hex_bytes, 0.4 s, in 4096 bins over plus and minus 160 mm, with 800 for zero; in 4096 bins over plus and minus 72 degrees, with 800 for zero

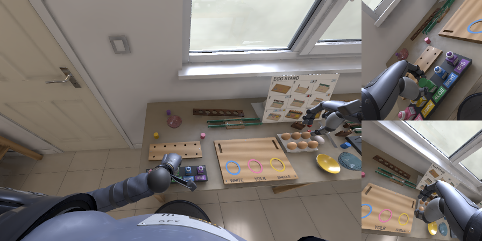R 436 363 251, 0 100 0, 16 0 99, 29, tips 15 25 124, 23 69 125, 6 69 125, -10 40 66, -22 39 59. L -23 630 197, 0 100 -1, -28 -1 -96, 19, tips 15 -30 124, 24 -65 125, 6 -64 125, -10 -40 61, -21 -40 56. Base. Head 9 53. Camera 1505, 0 79 61, 100 0 0

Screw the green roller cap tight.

800800800800800800B268008008008008008008008008008008008008008008008048018048067F6D54F378077C47E27F98247FC80281C7F68018007DF7FA8007E1800800800800800
